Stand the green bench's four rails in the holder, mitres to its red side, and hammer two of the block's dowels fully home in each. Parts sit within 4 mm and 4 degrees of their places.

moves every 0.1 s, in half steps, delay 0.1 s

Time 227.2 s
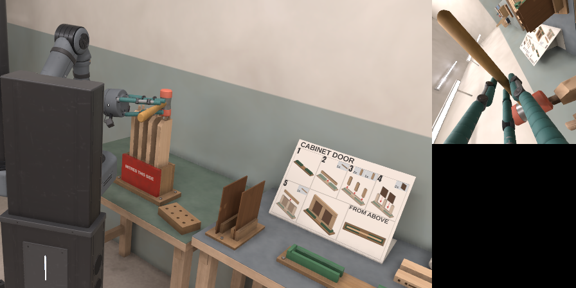C520 R467593597596487475512599494031e390546599

R508406538498508504500
R508396540502506500500
R505426526502502496500
R497534486500496494500e505520516
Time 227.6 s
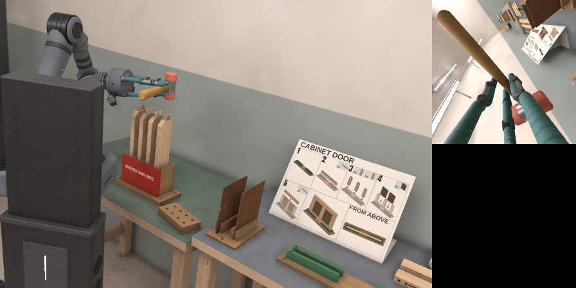C520 R468575604595491470506599492031e388537591

R490630452500490496500
R490610456498492498500
R497530484
R505456516500506506500
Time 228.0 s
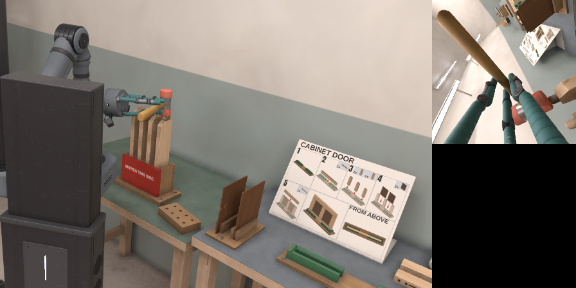C520 R466593597596487475511599493031e390546599

R507406536498508502500
R508396540502508498500
R505414530502504496500
R503452516500500496500
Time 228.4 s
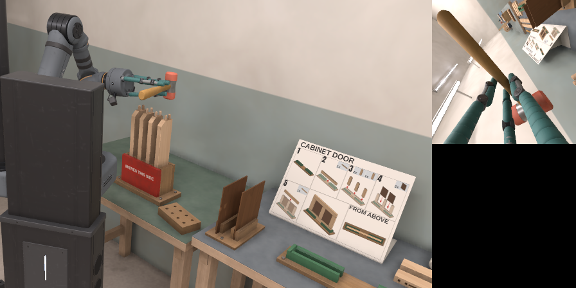C520 R468575604595491469507599492031e388538591

R500482504
R500496502
hold
hold
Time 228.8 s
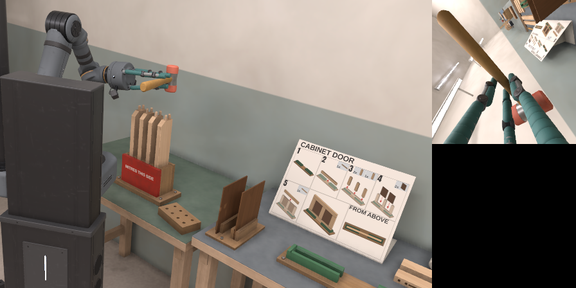C520 R468571605595489469508599491031e387536589

hold
R512506496502502504500
R530516493506504510500
R557530486513506516500
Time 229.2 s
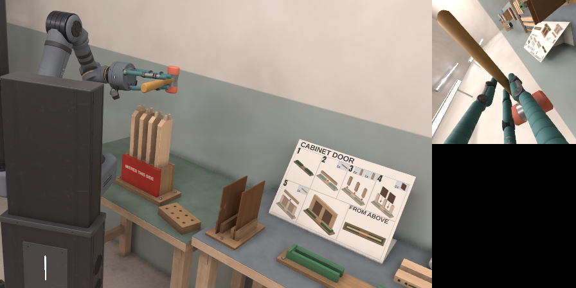C520 R470572605594492468506600492031e388536589

R579540481517508523500
R591546476519510527500
R595550476519510529500
R593550478519508527500
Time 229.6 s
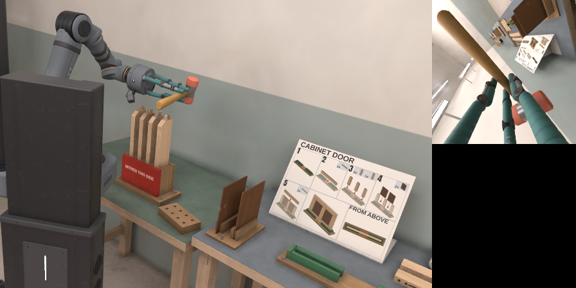C520 R488581600591513462488599505031e395535590

R593552480521510527500
R587554484521510529500
R582558491521508529500
R574562497521508527500
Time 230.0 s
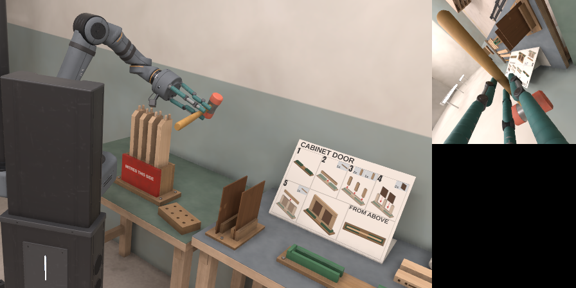C520 R507594596582538458468592521031e408535593

R566566501521508527500
R558572510521508527500
R553576516521508527500e577528525
R545580522519510527500e579532525
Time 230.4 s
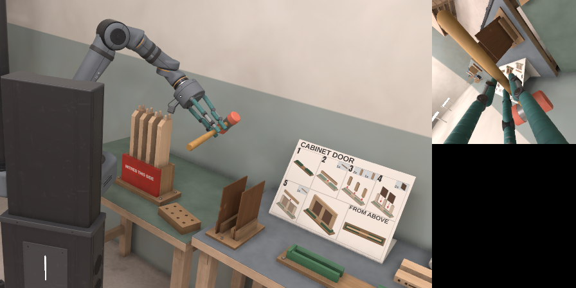C520 R522609597568561460452579537031e424538598

R537584529521508525500e581532525
R532590537521508527500e579536523
R524594541521510527500e581542525
R518596543521510527500e585542525
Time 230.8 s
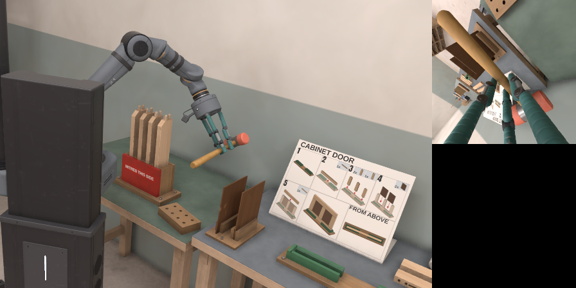C520 R530629603550579465440561552031e443546603

R516598545521508527500
R516598547521508527500
R516600549521510527500
R516598549523510527500
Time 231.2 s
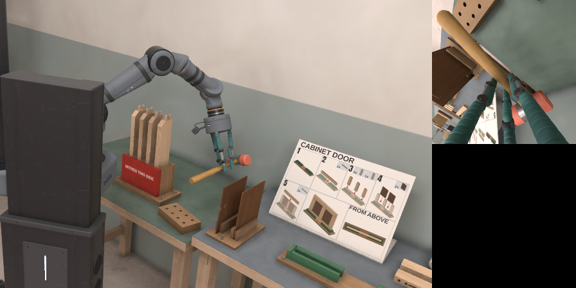C520 R534651613529592474434539565031e462557609

R514596547523508525500
R512592542521508523500
R511582536517506519500
R507570524513504514500
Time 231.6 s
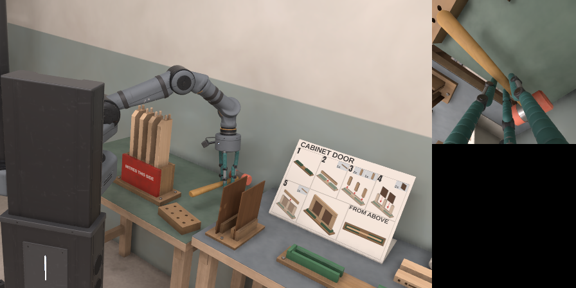C520 R537672622509599486434516573031e481571611

R503556514508502506500
R498540506
R498528502
R498516500
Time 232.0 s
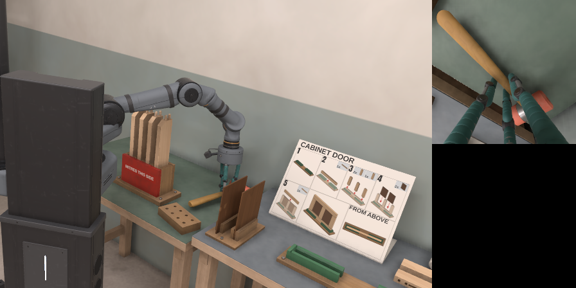C520 R538684625504599490434510575031e488581611

R500508500
R500500500500500500500
hold
hold
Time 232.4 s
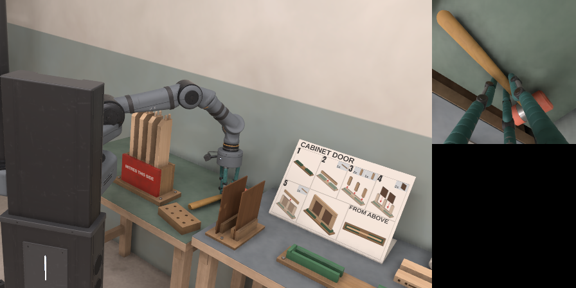C520 R538686625504599490434510575031e489583611

hold
hold
R498500500500500500528
hold
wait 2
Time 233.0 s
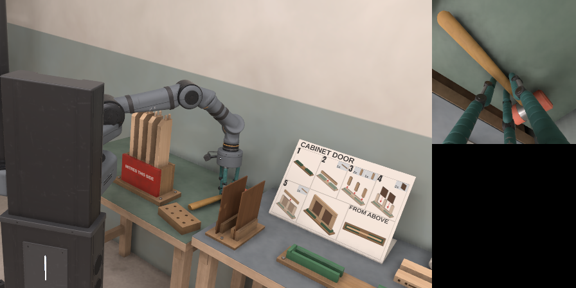C520 R538686625504599490434510575039e489583611

hold
hold
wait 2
R500498500
R500486500
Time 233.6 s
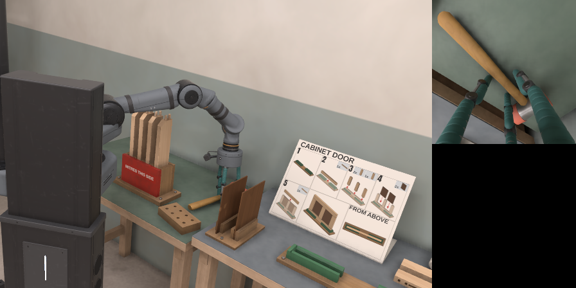C520 R538686625504599490434510575060e489583611

R500472500500500500530
R498452496
R496432492
R485418481
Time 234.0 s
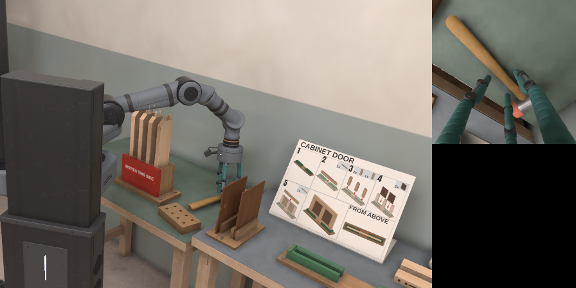C520 R538680625504599490434510575066e487579611

R479412471e467438479
R475410465
R473416467
R481436475
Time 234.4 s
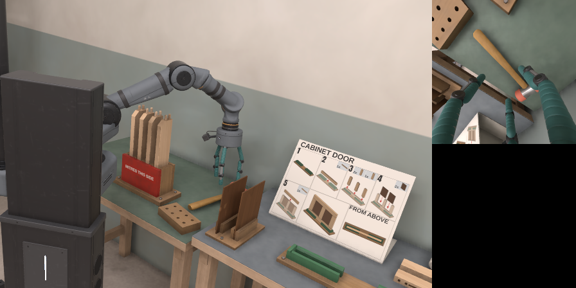C520 R534661619505599491434510575090e480565606

R487462482
R494482490
hold
hold
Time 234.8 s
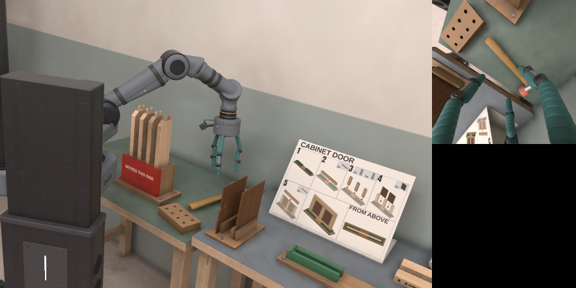C520 R530651615504599491434510575090e476557603

hold
hold
hold
hold
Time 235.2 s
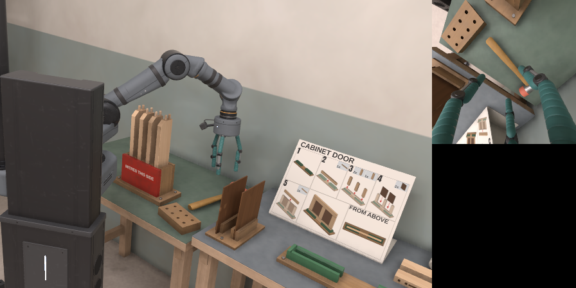C520 R530651615504599490434510575090e476558603

hold
hold
hold
hold
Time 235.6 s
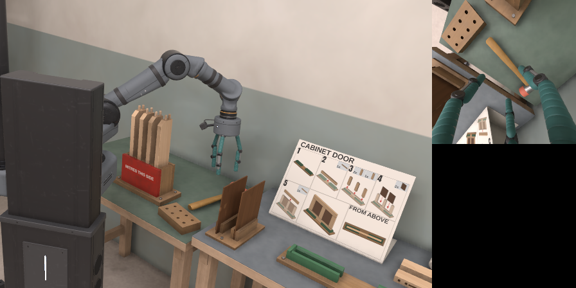C520 R530651615504599490434510575090e476558603

hold
hold
hold
hold
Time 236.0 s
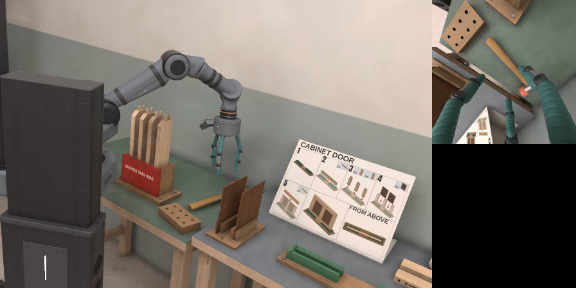C520 R530651615504599490434510575090e476558603

done
